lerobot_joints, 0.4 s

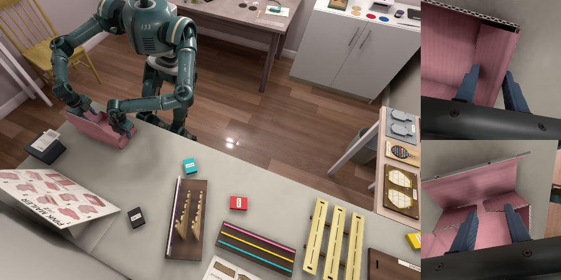R joints 77 24 -84 75 90 -87 -45, 507 -92 61, -15 13 -98, -99 -9 14, 40. L joints 70 31 -79 87 76 -84 59, 503 119 43, 1 -11 -99, -8 99 -11, 34. Torso joints 373. Base. Camera 884 806 976, -49 -26 -83, -47 88 1
{"right_j1.pos": 76.7, "right_j2.pos": 24.3, "right_j3.pos": -84.3, "right_j4.pos": 75.0, "right_j5.pos": 89.8, "right_j6.pos": -86.7, "right_j7.pos": -44.6, "right_grip.pos": 36, "left_j1.pos": 70.2, "left_j2.pos": 31.3, "left_j3.pos": -79.3, "left_j4.pos": 86.8, "left_j5.pos": 76.3, "left_j6.pos": -83.8, "left_j7.pos": 58.8, "left_grip.pos": 31, "t1.pos": 373.4, "forward.pos": 0.0, "left.pos": 0.0, "turn_left.pos": 0.0}

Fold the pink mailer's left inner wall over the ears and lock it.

{"right_j1.pos": 76.2, "right_j2.pos": 24.2, "right_j3.pos": -84.7, "right_j4.pos": 74.8, "right_j5.pos": 89.2, "right_j6.pos": -86.1, "right_j7.pos": -44.7, "right_grip.pos": 37, "left_j1.pos": 70.3, "left_j2.pos": 27.3, "left_j3.pos": -82.6, "left_j4.pos": 83.0, "left_j5.pos": 72.9, "left_j6.pos": -86.3, "left_j7.pos": 60.0, "left_grip.pos": 28, "t1.pos": 372.6, "forward.pos": -0.1, "left.pos": 0.0, "turn_left.pos": 0.0}
